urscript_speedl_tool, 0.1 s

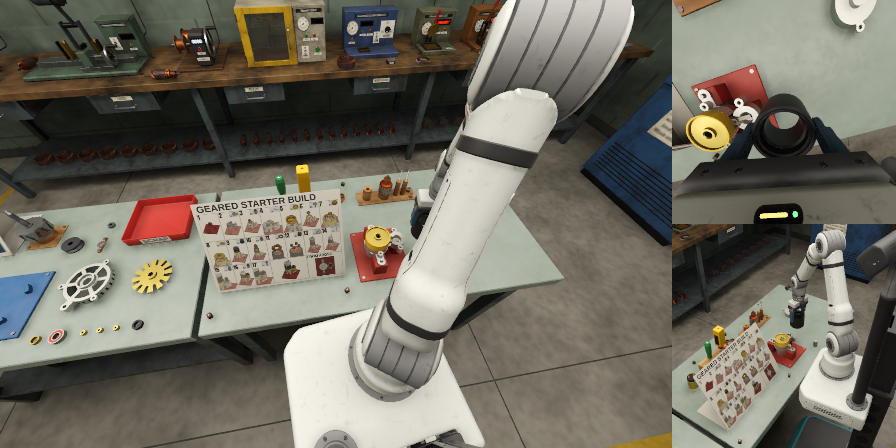R 285 612 468, 1 100 0, 100 -1 -6, 80. Base. Head -15 53. Camera 782, 0 80 60, 100 0 0

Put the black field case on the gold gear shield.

speedl(in_tool([-0.044, -0.239, -0.091, -0.01, 0.00, 0.08]), a=5)
rq_move(93)
set_base([0.000, 0.000, 0.00])
set_head([0.00, 0.00])
